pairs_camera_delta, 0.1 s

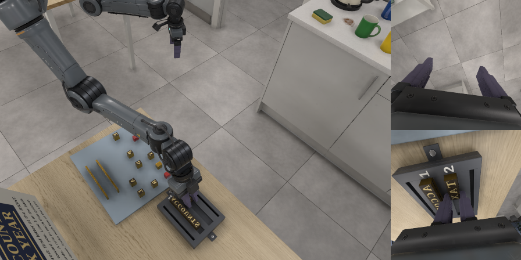R -15 229 935, 17 76 62, 72 -53 45, 19. L -97 -384 1339, -7 59 80, -23 -80 56, 94. Base. Camera 932, 7 -59 -80

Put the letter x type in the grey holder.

R: position x=+0 y=+1 z=+1 rotation rx=-0.1 ry=-0.1 rz=+0.0 grip=+15 | L: position x=+0 y=+0 z=+0 | base forward=+0 left=+0 turn_left=+0.0
